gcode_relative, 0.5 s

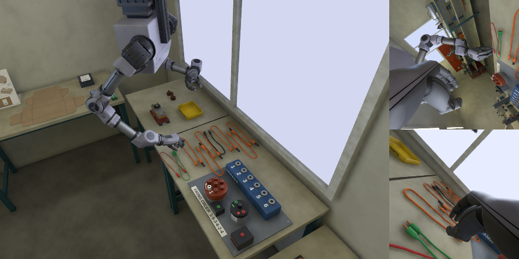R 165 -175 913, 33 13 -93, 67 67 33, 19, tips 15 30 124, 22 64 125, 5 64 125, -11 40 67, -27 38 60. L 228 92 1167, 67 -74 -10, 74 67 0, 26, tips 15 -27 124, 22 -67 125, 5 -68 125, -11 -40 66, -27 -38 60. Base. Camera 581 -1238 1983, -21 74 -64, 97 23 -6

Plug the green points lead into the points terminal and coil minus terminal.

T1 G91 G1 X-25.9 Y3.1 Z-27.4 A-1.7 B7.1 C-2.3 S19.3
T2 G91 G1 X0.0 Y0.0 Z0.0 A0.0 B0.0 C0.0 S26.1
